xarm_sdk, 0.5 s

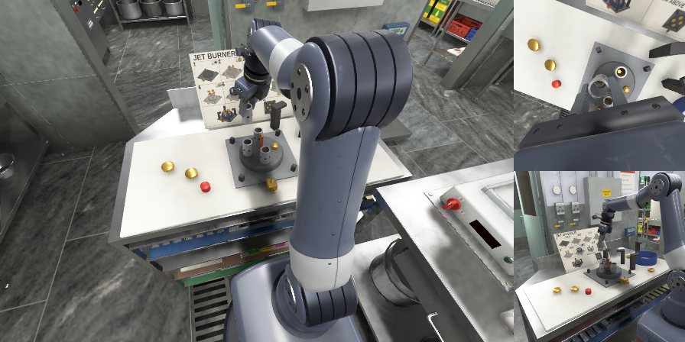R 573 28 239, 23 17 -96, 60 -80 0, 35. Base. Head -14 52. Camera 14 135 647, 60 -15 -79, -24 -97 0
arm.set_servo_cartesian([572.5, 28.2, 238.7, -179.8, -16.4, 36.6])
arm.set_gripper_position(272)
base.move(0.0, 0.0, 0.0)
head.move(-14.0, 52.1)

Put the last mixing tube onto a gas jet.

arm.set_servo_cartesian([556.9, -65.5, 179.6, -179.9, -16.2, 36.5])
arm.set_gripper_position(0)
